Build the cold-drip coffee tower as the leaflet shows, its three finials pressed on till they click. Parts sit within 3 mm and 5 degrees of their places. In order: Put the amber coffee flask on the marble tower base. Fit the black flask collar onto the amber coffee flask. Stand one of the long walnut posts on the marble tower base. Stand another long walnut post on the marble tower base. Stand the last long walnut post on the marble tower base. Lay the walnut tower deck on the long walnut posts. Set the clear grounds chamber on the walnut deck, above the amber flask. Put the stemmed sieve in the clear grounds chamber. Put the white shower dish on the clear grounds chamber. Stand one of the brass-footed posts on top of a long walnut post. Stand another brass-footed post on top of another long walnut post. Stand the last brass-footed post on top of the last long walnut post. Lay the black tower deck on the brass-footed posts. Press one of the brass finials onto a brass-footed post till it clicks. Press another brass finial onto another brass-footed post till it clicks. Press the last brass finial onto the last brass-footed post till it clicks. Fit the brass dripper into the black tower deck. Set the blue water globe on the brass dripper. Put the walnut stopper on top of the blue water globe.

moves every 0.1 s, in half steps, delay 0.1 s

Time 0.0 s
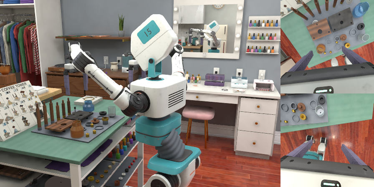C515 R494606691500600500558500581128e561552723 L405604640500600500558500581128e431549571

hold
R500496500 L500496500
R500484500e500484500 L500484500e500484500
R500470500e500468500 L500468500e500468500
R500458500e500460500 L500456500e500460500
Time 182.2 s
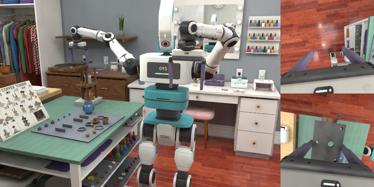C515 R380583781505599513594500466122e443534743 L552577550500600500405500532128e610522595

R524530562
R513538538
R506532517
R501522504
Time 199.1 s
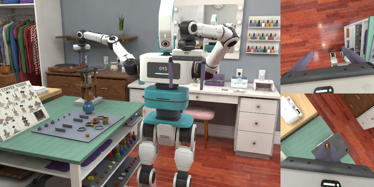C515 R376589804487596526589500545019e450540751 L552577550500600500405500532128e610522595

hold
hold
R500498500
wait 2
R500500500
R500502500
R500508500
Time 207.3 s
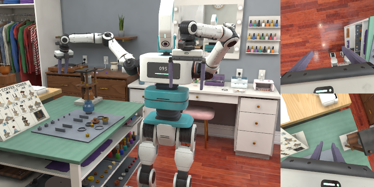C515 R352595744479596521572500570038e441532740 L551577550500600500405500532128e610522595

R491526395500484500500
R496526396498484501500
R500526396498484501500
R503526399498484501500
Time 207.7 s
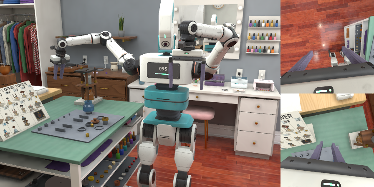C515 R351601721477595519563500578038e438531735 L551577550500600500405500532128e610522595

R509528397500484500500
R513530398500484500500
R518528399498484501500e480498473
R522528399497484499500
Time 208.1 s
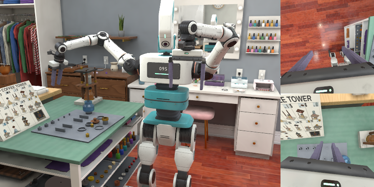C515 R354607698474595516553500585038e433531730 L551577550500600500405500532128e610522595

R527530402497484499500
R532532404500484500500
R537532405500484500500
R541532405498482501500
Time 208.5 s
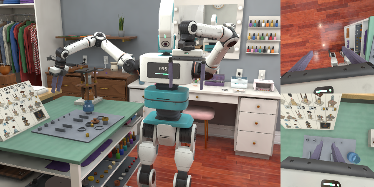C515 R361614676473595513542499591038e428531723 L551577550500600500405500532128e610522595

R544532408498482501500
R548534413497482499500e477508465
R553536414497482499500e478508461
R558536416500482500500
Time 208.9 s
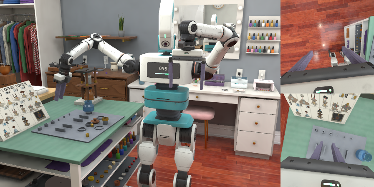C515 R371622656472595509529500596038e422534715 L551577550500600500405500532128e610522595

R561536420500482500500
R565536425497482499500
R568538428497482499500e487506450
R571540431497482499500e490500442
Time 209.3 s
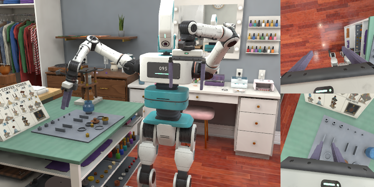C515 R385630639471595505516500599038e418536705 L551577550500600500405500532128e610522595

R575542436497482499500e495498436
R577542442498482501500
R577544446500480500500
R578546450499482498500
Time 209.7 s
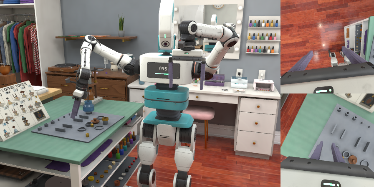C515 R402640625470595501502499600038e417535690 L551577550500600500405500532128e610522595

R574548457497484499500
R561544468497486499500
R546538480499488498500
R526530489
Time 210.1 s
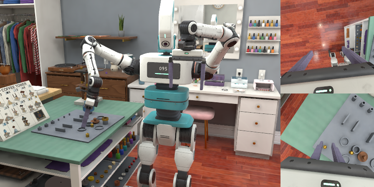C515 R417650617470595498491499600038e419536673 L552577550500600500405500532128e610522595

R511522494497498499500e493516492
Re491514503
R500502500
hold
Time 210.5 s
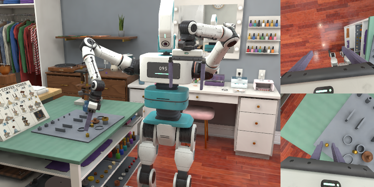C515 R420653616470595496489500599038e419538669 L551577550500600500405500532128e610522595

hold
hold
hold
R500516500
R500532500
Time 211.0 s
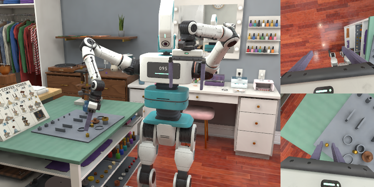C515 R420654616471596496489500599038e418538670 L551577550500600500405500532128e610522595

R500540500500498500500
R500538500
R500530500
R500520500
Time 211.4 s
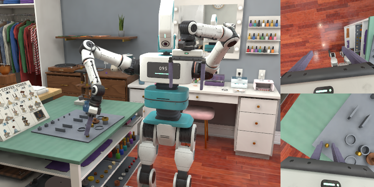C515 R420662616471596496488500599038e418542665 L551577550500600500405500532128e610522595

R502510499500500500500
hold
hold
hold
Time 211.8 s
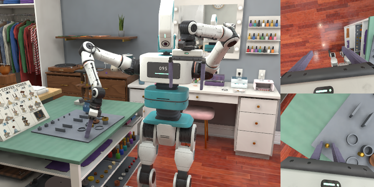C515 R420664616471595496488500599038e418544663 L552577550500600500405500532128e610522595

R498500501500500500462
hold
R500500500
hold
hold
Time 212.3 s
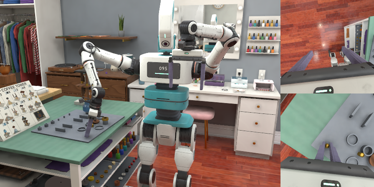C515 R420664616471596496488500599019e418544663 L552577550500600500405500532128e610522595

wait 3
R498482501
R493460505500504500500
R474444515500512500500
R450436528500520500500
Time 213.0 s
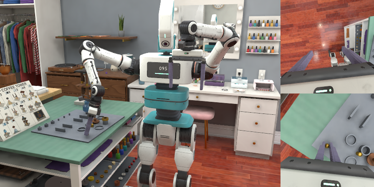C515 R419660616471596496489501599019e418542667 L551577550500600500405500532128e610522595

R433436540502526499500
R426440549503530501500
R424444556501532502500
R424448562501532502500
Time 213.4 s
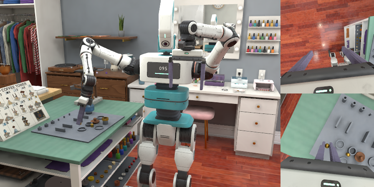C515 R406646624471596502508501600019e415539684 L551577550500600500405500532128e610522595

R426450566503532501500e505498568
R429452571503532501500e510494554
R433454576503532503500
R436456579503532503500
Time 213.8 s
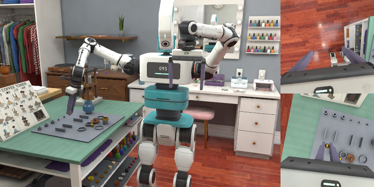C515 R390635638473596508531501595019e415539701 L551577550500600500405500532128e610522595

R440456582503534501500
R441456586503534501500
R447458590503532501500e528474537
R452460595503532501500e530472532
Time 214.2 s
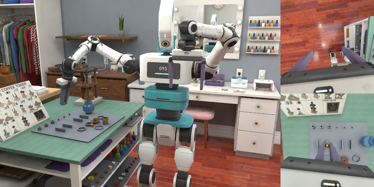C515 R377626656476596515554500584019e419537712 L551577550500600500405500532128e610522595

R457460595501532502500
R461462596501530502500
R466462598503530501500
R471464599502530499500
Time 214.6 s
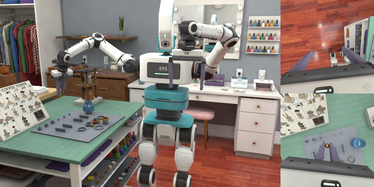C515 R367617677480596520572501569019e426532720 L552577550500600500405500532128e610522595

R478466601502530499500
R482466601503530501500
R487466604503530501500
R491468603500528500500
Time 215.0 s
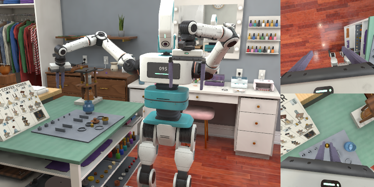C515 R361609699485596525586500551019e431530726 L551577550500600500405500532128e610522595

R497470602500528500500e523488517
R502470603502528499500
R506468604503530501500
R511472604503530501500
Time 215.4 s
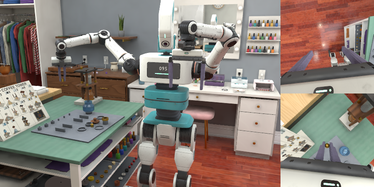C515 R360602722491596527595500530019e436528731 L551577550500600500405500532128e610522595

R517472604502528499500
R521472603502528499500
R527474601502528499500
R530476600500526500500
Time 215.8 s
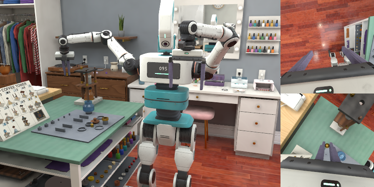C515 R363597743497596529599500511019e440529736 L551577550500600500405500532128e610522595

R535476600500526500500
R539476599502528499500e513502512
R544478595502528499500e512502511
R547478594502526499500e512508515
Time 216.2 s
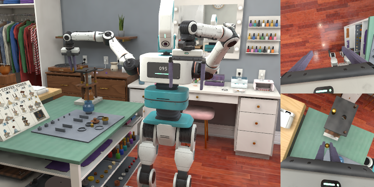C515 R370591765503596528599500490019e443530740 L552577550500600500405500532128e610522595

R551480592502526499500e513510514
R557482590502526499500
R560484587502526499500
R564488586502526499500
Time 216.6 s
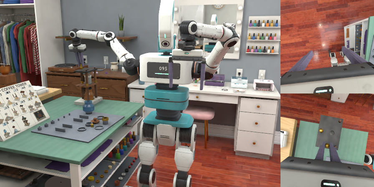C515 R382586789509596527594500467019e446532744 L551577550500600500405500532128e610522595

R566492581502526499500
R564498575502524499500
R555506561502520499500
R543514544502516499500
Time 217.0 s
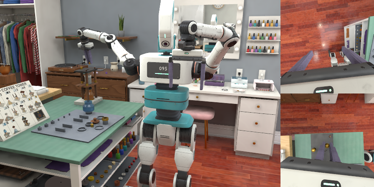C515 R397585807514596525586500449019e447537748 L552577550500600500405500532128e610522595

R526516525
R510516509500504500500
R503510501
hold
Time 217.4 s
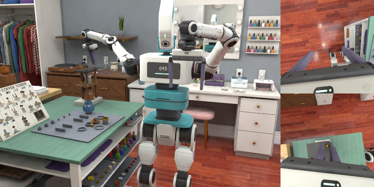C515 R403588814516596524582500443019e449540751 L552577550500600500405500532128e610522595

hold
hold
hold
R500510500
R500520500501500497500
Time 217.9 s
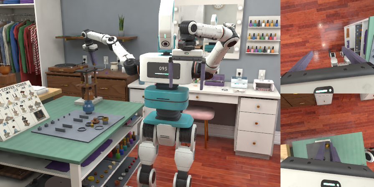C515 R403589813516596524582500442019e449540751 L551577550500600500405500532128e610522595

R500520500
R500514500
R500510500
R500512500e506496498
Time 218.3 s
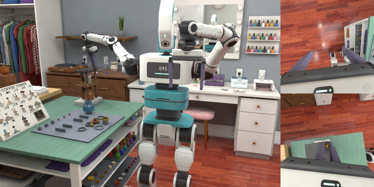C515 R403593814518595525582500442019e450541752 L551577550500600500405500532128e610522595

R500514500
R500512500
R500508500
hold
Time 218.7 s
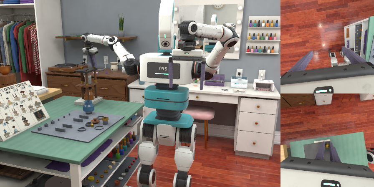C515 R403595814518595525582500442019e451541753 L552577550500600500405500532128e610522595

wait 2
R500506500
R500510500
R498514501
R498518501
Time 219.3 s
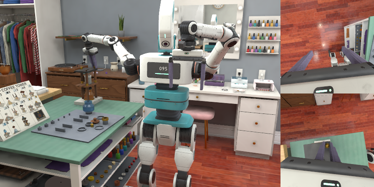C515 R403595814517595525582500442019e452540753 L552577550500600500405500532128e610522595

R498522501
R498526501
R498526501
R496526501
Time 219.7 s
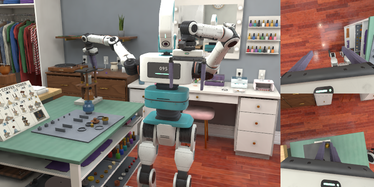C515 R404596814517595526582501442019e452541753 L552577549500600500405500532128e610522595

hold
hold
R496518499
R496510499
R496502499
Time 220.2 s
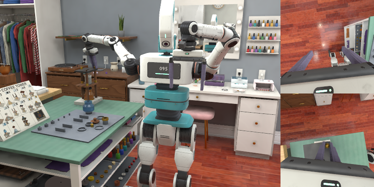C515 R404596814517595526582501442019e452541753 L552577549500600500405500532128e610522595

R497496499498498501500
R497490499
R500488500
R500492500
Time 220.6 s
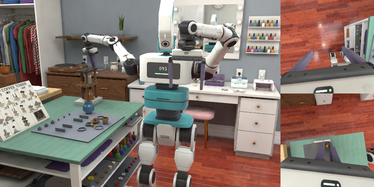C515 R403595814517595525582500443019e451541753 L551577550500600500405500532128e610522595

hold
hold
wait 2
R500502500
R500508500
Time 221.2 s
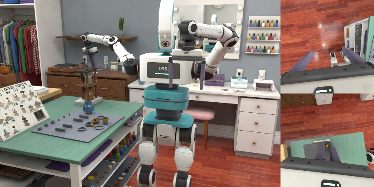C515 R403594813517595525582500443019e451541753 L551577550500600500405500532128e610522595

R500508500
hold
hold
R500500500500500500511
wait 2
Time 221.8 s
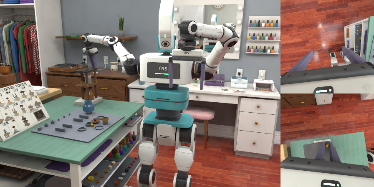C515 R403596813517595525582500443019e452541753 L551577550500600500405500532128e610522595

hold
hold
hold
R500484500
R500468500
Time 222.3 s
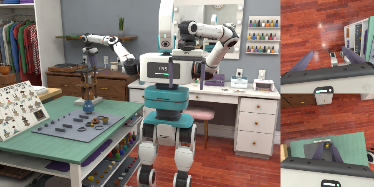C515 R403596814517595525582500443030e452541753 L552577550500600500405500532128e610522595

R500468500
R500476500
R500486500
hold
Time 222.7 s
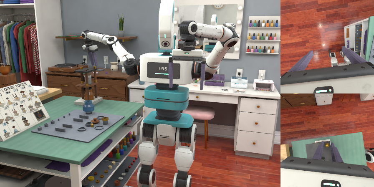C515 R403590814517595525582500443030e449540751 L552577550500600500405500532128e610522595

hold
hold
R496486495500500500508
R488472485500496500500
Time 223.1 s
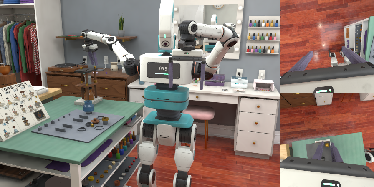C515 R403589813517595525582500443030e449540751 L552577550500600500405500532128e610522595

R472474461498490501500
R454482435496486501500
R447492419496482501500e508464480
R445502409496480501500
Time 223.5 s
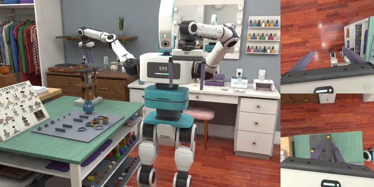C515 R395583803514596524587500450038e448536748 L552577550500600500405500532128e610522595

R448510404497480503500
R451514403495478504500
R457516401494478502500
R461518399494478502500
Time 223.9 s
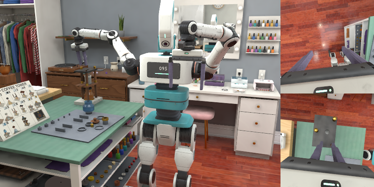C515 R385585781509597524594500465038e450529745 L552577550500600500405500532128e610522595

R467520397494478502500e500486487
R473522397494478502500e499486485
R479524395494478500500e498490488
R482526394492478501500
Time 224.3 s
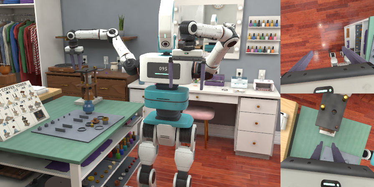C515 R378590761505597523598500479038e450526742 L552577550500600500405500532128e610522595

R487528395492478501500e495508504
R494528396494476500500e487528517
R500530396494476500500e484534520
R504532395494476500500e482526510
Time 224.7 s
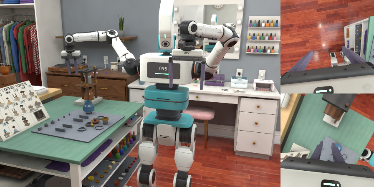C515 R376596734500598519600500500038e448528742 L552577550500600500405500532128e610522595

R510534395494476500500e477532508
R515534397494476500500e476530504
R520534400493476498500e478520497
R527536402493474498500
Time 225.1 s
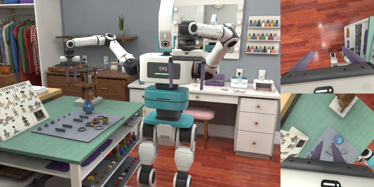C515 R379604711497599515598500518038e444534744 L552577550500600500405500532128e610522595

R532540404493474498500
R537542407493474498500
R543544409495474498500
R548546413494474496500
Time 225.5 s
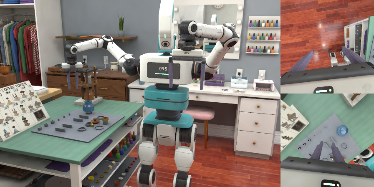C515 R387613690496599510593500538038e438537741 L552577550500600500405500532128e610522595

R553548416492474496500
R557550421493474498500
R560554428495474498500
R564558433494474496500
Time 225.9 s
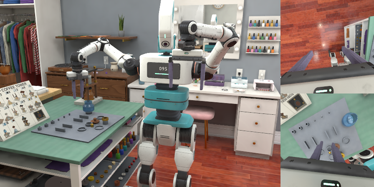C515 R399624672496600506583500556038e431541737 L552577550500600500405500532128e610522595

R566562439494474496500
R566566445494474496500
R563570455496476495500
R557572463496480495500
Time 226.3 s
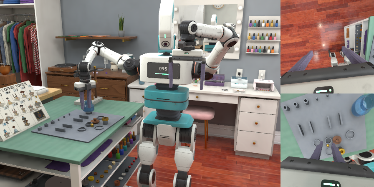C515 R414638659498600502570500571038e423547730 L552577550500600500405500532128e610522595

R542568475497484497500
R527558486497490499500
R513542494
R504526499
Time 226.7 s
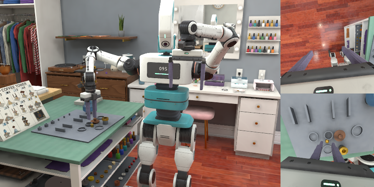C515 R422651655500600501563500578038e417555724 L551577550500600500405500532128e610522595

R500512500
hold
hold
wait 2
R498514501
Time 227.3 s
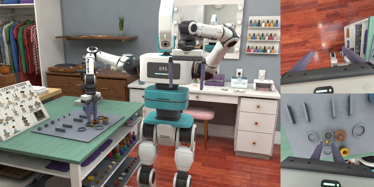C515 R422655655500600500563500578038e416556723 L552577550500600500405500532128e610522595

R496530501
R496538501
R498538501
R500530500
